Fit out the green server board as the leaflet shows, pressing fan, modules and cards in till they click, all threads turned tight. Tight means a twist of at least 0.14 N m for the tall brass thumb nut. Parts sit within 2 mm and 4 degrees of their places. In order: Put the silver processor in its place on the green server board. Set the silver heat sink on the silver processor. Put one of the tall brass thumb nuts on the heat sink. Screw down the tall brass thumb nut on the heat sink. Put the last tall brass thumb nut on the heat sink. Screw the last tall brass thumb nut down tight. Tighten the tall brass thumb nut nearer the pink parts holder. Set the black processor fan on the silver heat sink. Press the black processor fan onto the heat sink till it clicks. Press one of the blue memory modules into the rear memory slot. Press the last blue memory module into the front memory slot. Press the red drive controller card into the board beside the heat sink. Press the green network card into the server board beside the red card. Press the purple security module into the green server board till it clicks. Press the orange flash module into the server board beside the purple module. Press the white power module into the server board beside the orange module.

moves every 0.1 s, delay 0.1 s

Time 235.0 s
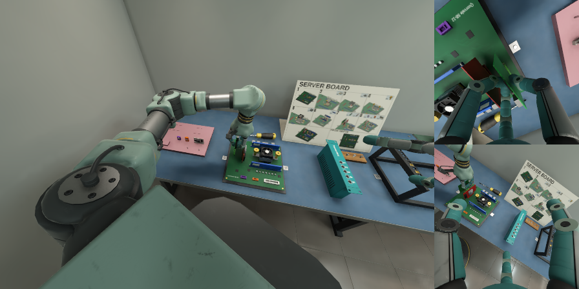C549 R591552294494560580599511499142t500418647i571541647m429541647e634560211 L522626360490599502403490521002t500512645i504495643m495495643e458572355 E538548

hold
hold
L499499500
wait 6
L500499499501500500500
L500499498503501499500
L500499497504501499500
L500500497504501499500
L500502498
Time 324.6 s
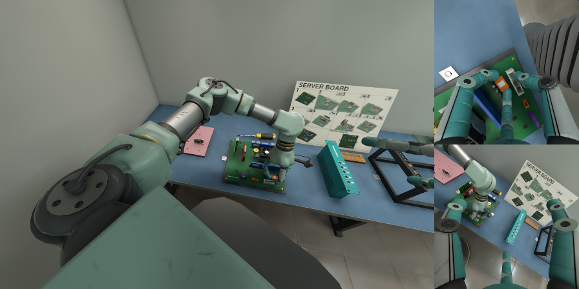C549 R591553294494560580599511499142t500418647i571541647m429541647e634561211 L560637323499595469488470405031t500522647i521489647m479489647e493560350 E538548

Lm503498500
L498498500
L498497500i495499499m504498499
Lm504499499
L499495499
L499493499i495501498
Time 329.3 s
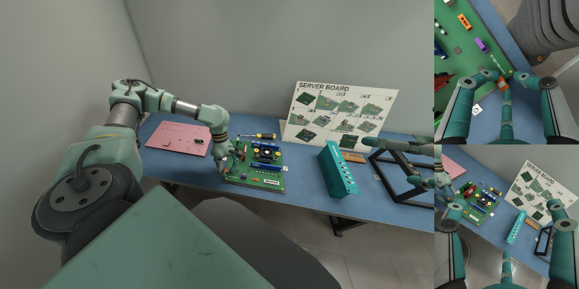C549 R591553294494560580599511499142t500418647i571541647m429541647e635561211 L508635331516592465470471409030t500523647i520488647m480489647e431561352 E538548

Li485503494
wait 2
L500500499499500501500i485503493
L500502500499500503500
L500503500498499504500m513501496
L500503499498499504500
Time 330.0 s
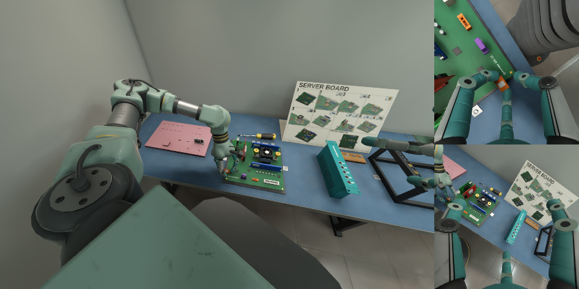C549 R591553294494560580599511499142t500418647i571541647m429541647e635561211 L509636331515592464471469409030t500523647i520489647m480489647e432562353 E538548

L500503499498499503500
L500502499i484504493
L500501499m513500496
L500501499
hold
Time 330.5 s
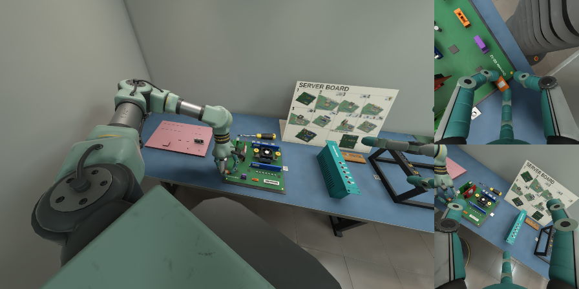C549 R591553294494560580599511499142t500418647i571541647m429541647e635561211 L509637330512592462473467410030t500523647i520489647m480489647e434562353 E538548

Lm514500496
hold
Li483503493
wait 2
Lt500508500i490499494m507496497
Li491498494m506495497
Li492498495m504494497
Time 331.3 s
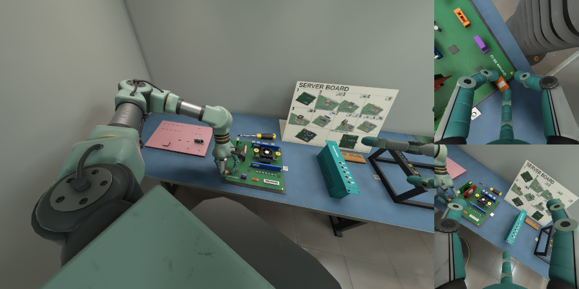C549 R591553294494560580599511499142t500418647i571541647m429541647e635561211 L509637331512592462473467410034t500526647i521488646m479488646e434562353 E538548

Li493498496m504495497
Li494499497m503497498
Li496499498m503498499
Li497499498m502499499
Li498499499m502499500
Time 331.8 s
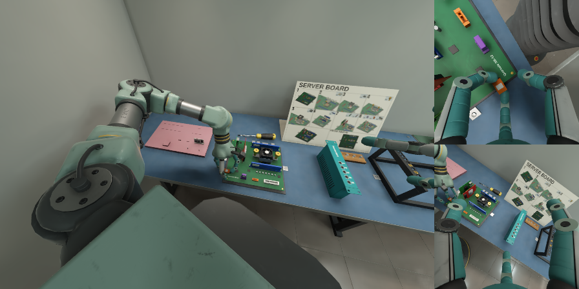C549 R591553294494560580599511499142t500418647i571541647m429541647e635561211 L509638331512592462473467410040t500531647i521485644m478483645e434562353 E538548

Li499499500m501500500
Li500500501m500500501
Li501500501
Li501500501m499501501
Li502500501m499501501
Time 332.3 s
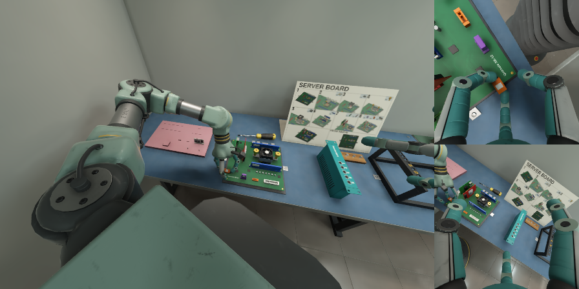C549 R591553294494560580599511499142t500418647i571541647m429541647e635561211 L509638331512592462473467410041t500531647i522485645m477483646e434562353 E538548

Li503500502m497502501
Li503500502
L499497499i503500501m498501500
L499494499
L499492499
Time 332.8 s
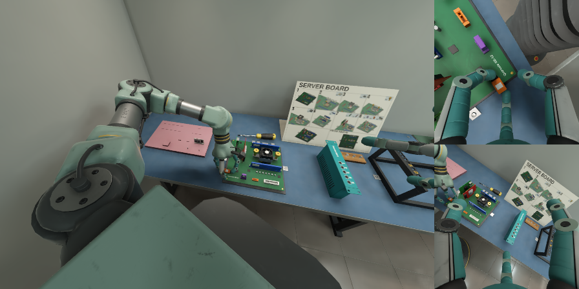C549 R591553294494560580599511499142t500418647i571541647m429541647e635561211 L509637330512592462473467410044t500531647i525485647m474485647e434562353 E538548

L500490499
L500488499
L500484499
L499484499
hold
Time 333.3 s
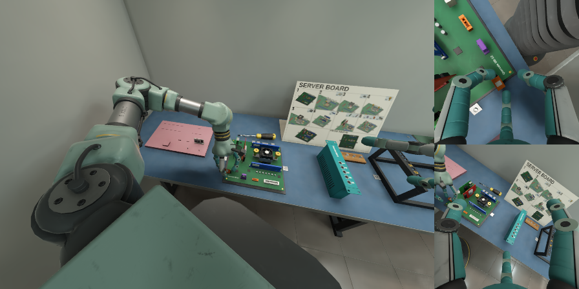C549 R591553294494560580599511499142t500418647i571541647m429541647e635561211 L509633330512592462473467410045t500531647i526485647m474485646e434560353 E538548

hold
hold
hold
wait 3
L499496499500493499500
L498493500499485498500t500496500i496502500m503502500
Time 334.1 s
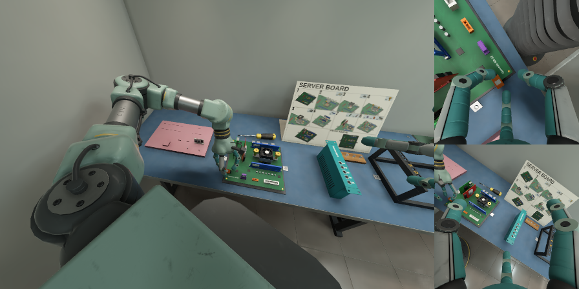C549 R591553294494560580599511499142t500418647i571541647m429541647e635561211 L508631330512592462473467410045t500531647i526485647m474485646e433559353 E538548

L496492502497475496500t500495500i496503500m504503500
L494493503495467494500t500495500i496503500
L492495504492461492500t500496500i496502500m504502500
L492497504489458491500t500497499i496502499m503502499
L492499505485457490500t500498500i498501500m502501500
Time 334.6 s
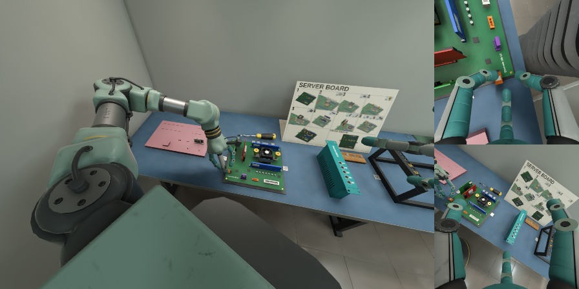C549 R591553294494560580599511499142t500418647i571541647m429541647e635561211 L507629332534588466509461408033t500524647i521488647m478487646e421559349 E538548

L492500505482458489500t500497499i497502499m503502499
L493502504479460488500t500501500i501500500m499500500
L494503504477462488500t500501500i501500500m500500501
L495505503475465488500t500501501
L495506503475469489500
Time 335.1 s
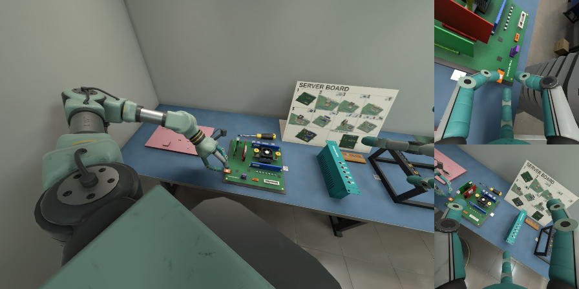C549 R591553294494560580599511499142t500418647i571541647m429541647e635561211 L506629334565571472547434441031t500524646i520489646m480488646e404561339 E538548

L496507502477474490500
L497507501480479491500
L498507501484484493500
L499506501488488494500
L499504500492493496500
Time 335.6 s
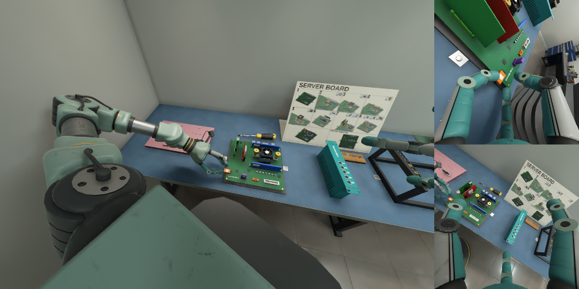C549 R591553294494560580599511499142t500418647i571541647m429541647e635561211 L505632335582553478550416481031t500523647i520489646m480488647e398564334 E538548

L500501499496496498500
hold
hold
hold
hold
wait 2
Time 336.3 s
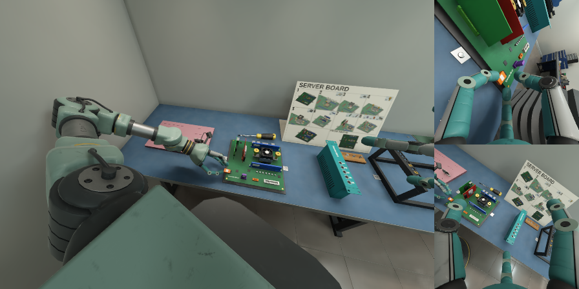C549 R591553294494560580599511499142t500418647i571541647m429541647e635561211 L505633335584550479549413488031t500523647i520489646m480488647e398565333 E538548

L500498498
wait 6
L501503498500501500500
L502508498500502500500
L503511497
L504510498500502500500
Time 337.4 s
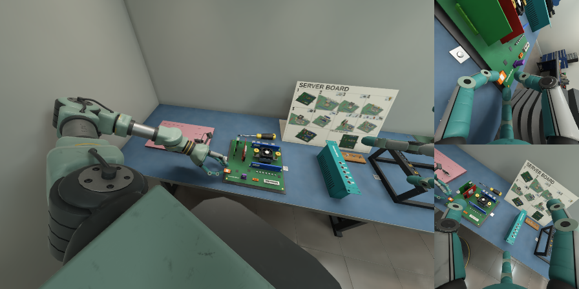C549 R591553294494560580599511499142t500418647i571541647m429541647e635561211 L505634335584550479549413488031t500523647i520489646m480488647e399566333 E538548

L504507498
L504505498
L504503498e503508501
L504502498
L503501498
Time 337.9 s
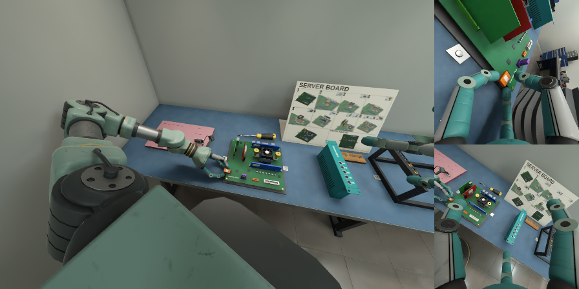C549 R591553294494560580599511499142t500418647i571541647m429541647e635561211 L507637334583550477548413487031t500523647i520489646m480488647e401569334 E538548

hold
hold
hold
Lt500494500i494503501m505503500
Li492504501
Lt500494500i497502501m505503500
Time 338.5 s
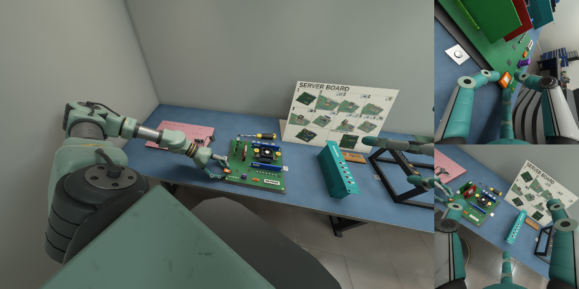C549 R591553294494560580599511499142t500418647i571541647m429541647e635561211 L507638334583550477548414487029t500522647i519489646m481489647e401570334 E538548

Lt500495500i496502500m505503500
Lt500496498i496502497m506503497
Lt500492496i489506494m512506493
Lt500489493i483509489m518509488
Lt500490494i482509490m518509489
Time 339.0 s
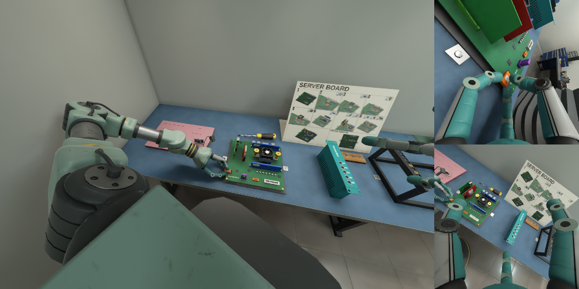C549 R591553294494560580599511499142t500418647i571541647m429541647e635561211 L508638334583550477548414487014t500513645i515493646m485493646e401570334 E538548

hold
Lt500496498i483505491m518505491
hold
hold
hold
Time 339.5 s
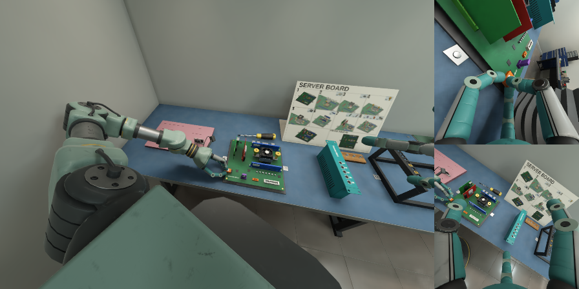C549 R591553294494560580599511499142t500418647i571541647m429541647e635561211 L508638334583550477548413487008t500507642i514497644m486497645e401570335 E538548

hold
Lm518504491
Li482504491
L500499500
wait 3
L499490499501500500500
L498480500503501501500t500497498
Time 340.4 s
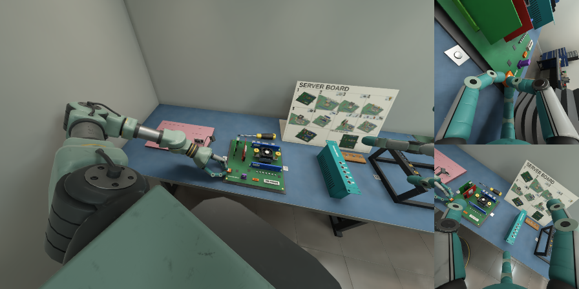C549 R591553294494560580599511499142t500418647i571541647m429541647e635561211 L508638335583550477548413487008t500507642i514497644m486497645e401570335 E538548

L492467505511503503500
L485458512519506506500
L474459522530510509500i482503491m519503490
L466466530538514513500
L462477534542517516500
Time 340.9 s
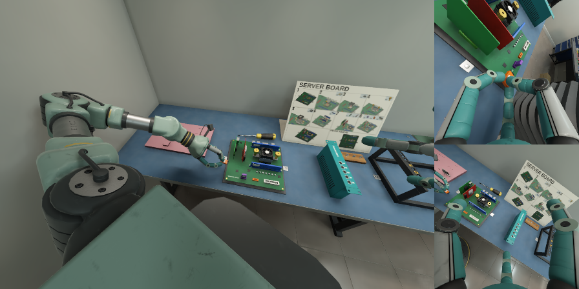C549 R591553294494560580599511499142t500418647i571541647m429541647e635561211 L502625339578561484552423463008t500507642i514497644m486497645e396561331 E538548

L461484535543519519500
L463490535542521521500
L464493533540522522500
L465496532538524524500
L465498531537525526500
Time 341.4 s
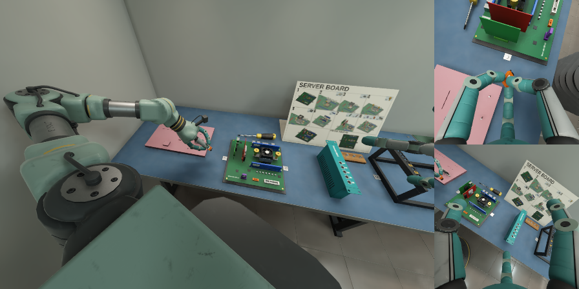C549 R591553294494560580599511499142t500418647i571541647m429541647e635561211 L487620353559581506550470419008t500507642i514497644m486497645e389554325 E538548

L465500532535526528500
L464502533533526529500
L463506534530525530500
L463511533526523529500i481503491
L466517530521519526500t500497499
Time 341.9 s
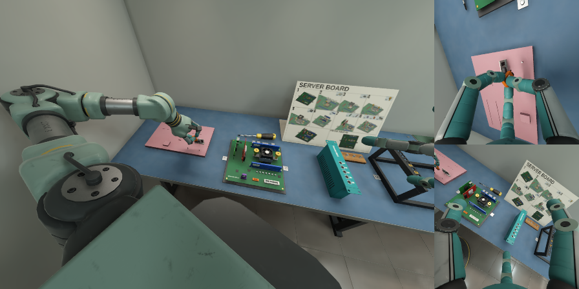C549 R591553294494560580599511499142t500418647i571541647m429541647e635561211 L470622370529589535510533406008t500507642i514497644m486497645e389554324 E538548

L471522525516516522500
L480525517511511517500
L489523509508507511500
L495515503505504506500i481503490
L498507500
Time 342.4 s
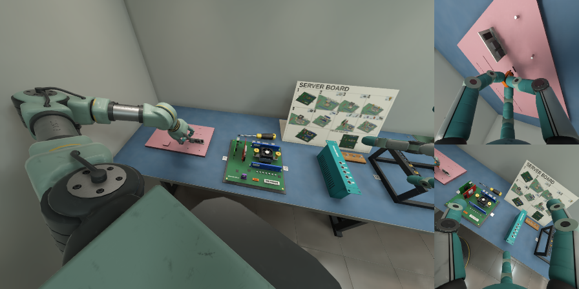C549 R591553294494560580599511499142t500418647i571541647m429541647e635561211 L460630379513587548483549415008t500507642i514496645m486497645e390556326 E538548

Lm519503490
hold
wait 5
L501500499
L501501499499499501500
L501501499m520502490
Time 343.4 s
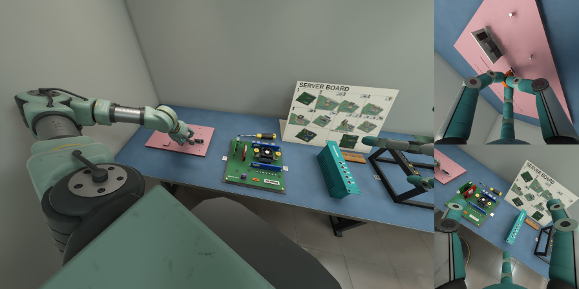C549 R591553294494560580599511499142t500418647i571541647m429541647e635561211 L459632379512586549480551416008t500507642i514496645m486497645e391556327 E538548

L501500499
hold
L500500499i480503490
L500501499
L500503499
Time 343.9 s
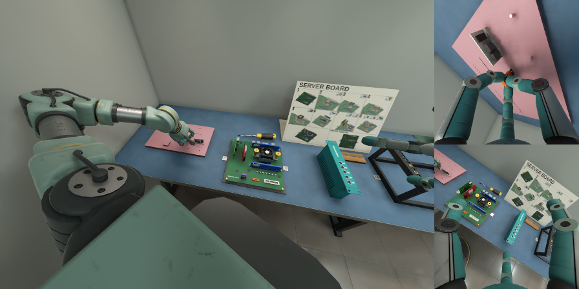C549 R591553294494560580599511499142t500418647i571541647m429541647e635561211 L460633379511587549481550416008t500507642i514496645m486496645e392557328 E538548

L500503499
L500504499
L500503498
L500503498
Lt500498499
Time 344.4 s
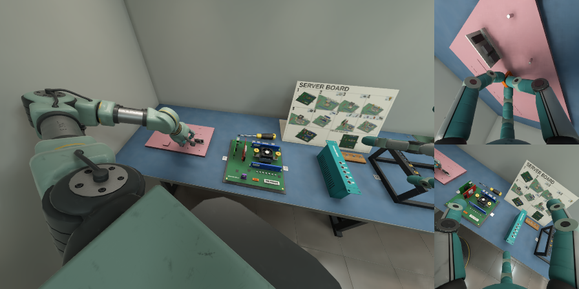C549 R591553294494560580599511499142t500418647i571541647m429541647e635561211 L460635380511587549481550415008t500507642i514496645m486496645e392557328 E538548

hold
L500500499i480503490
hold
hold
Lt500501500i483501492m517502492
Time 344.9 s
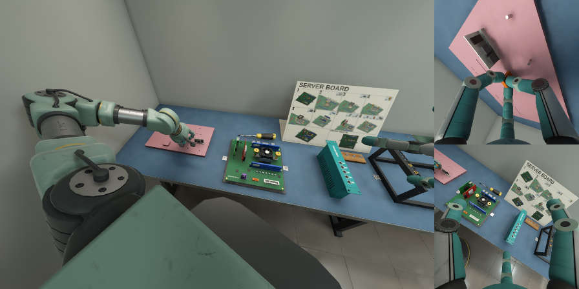C549 R591553294494560580599511499142t500418647i571541647m429541647e635561211 L460636380511587549481550416008t500507642i514496645m486496645e392557328 E538548

L500500498t500503502i485500494m514501494
L500500497t500504502i487499495m513500495
Lt500504502i488499495m512500495
Lt500501500i492502497m510502496
Li492502497m509502497
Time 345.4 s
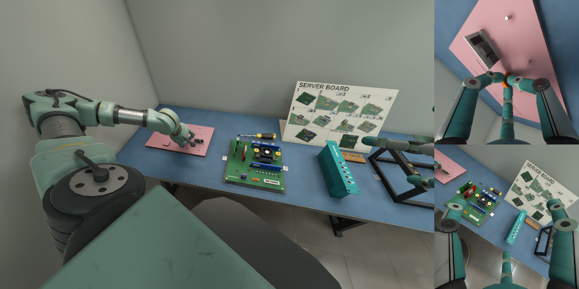C549 R591553294494560580599511499142t500418647i571541647m429541647e635561211 L460636379511587549481550416011t500510644i514495645m485495645e392557328 E538548

Li493502497
Lm508502497
Lt500501500i493501497
L500499499
hold
hold
hold
hold
hold
hold
Lm508501497
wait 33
L500499498
L499498497t500502501i495500499m506500498
Lt500506502i500497500m501497499
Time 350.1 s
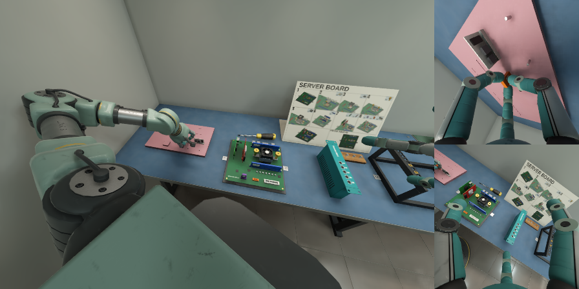C549 R591553294494560580599511499142t500418647i571541647m429541647e635561211 L460636379511587549481550416013t500511643i514495645m485495646e392557328 E538548

Lt500510503i504495501m497495501
Li504495501m496495501
Li504496501m496496501
Li502498501
Lt500501500m499499500
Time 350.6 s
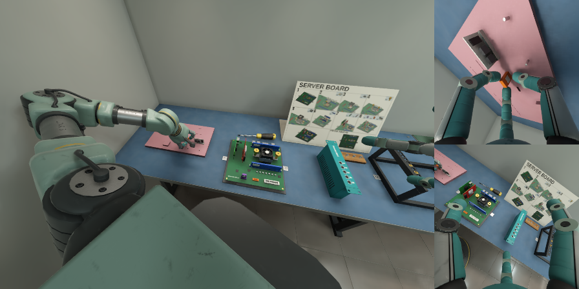C549 R591553294494560580599511499142t500418647i571541647m429541647e635561211 L460635378511587549481550415026t500521646i519490646m482489647e392557328 E538548

hold
Li499500500
hold
L501499501495500501500
L501498503489500503500
L502498504485500504500
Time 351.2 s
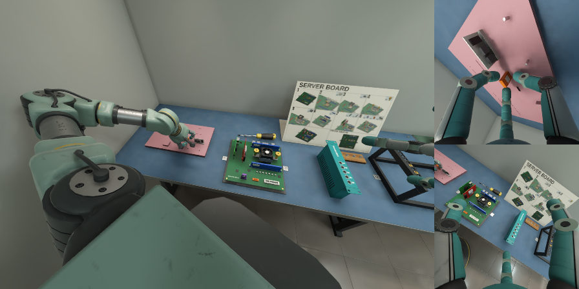C549 R591553294494560580599511499142t500418647i571541647m429541647e635561211 L459636379511587548481549415028t500522646i519489647m481489647e392557328 E538548

L502498504483500504500
L502498505483500504500
L502498505482500504500
L502498505482500503500
L502498504482500504500
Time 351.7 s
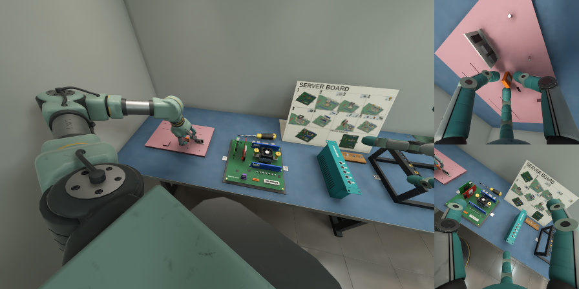C549 R591553294494560580599511499142t500418647i571541647m429541647e635561211 L460636380505596526479527406028t500522646i519489647m481489647e397559333 E538548

L502498504483499504500
L502498504484500504500
L502498503489500502500
L501498501494500501500
hold
